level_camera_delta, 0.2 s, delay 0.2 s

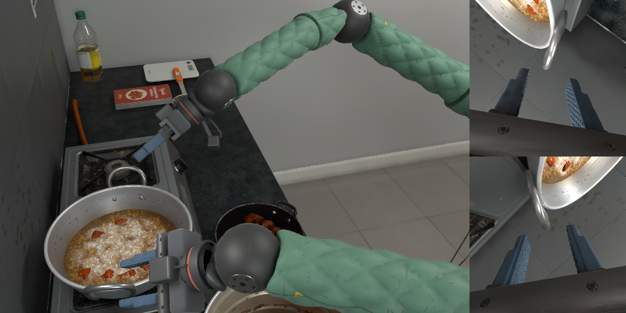R -198 539 755, -76 53 -39, 10 -50 -86, 46. L -157 539 420, -85 50 19, 9 50 -86, 46. Camera 704, 0 59 81, 100 0 0

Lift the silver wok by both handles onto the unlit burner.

R460530484498506512500 L456531514500492512500
